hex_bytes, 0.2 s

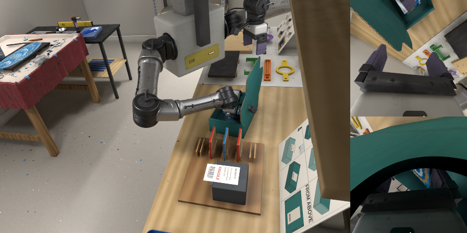R 182 766 1033, 32 71 63, -32 71 -63, 94. L 267 518 1095, 0 100 0, -29 0 96, 94. Base. Camera 1688, -8 61 79, 99 12 0

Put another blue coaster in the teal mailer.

800800800800800800006800800800800800800000800800800
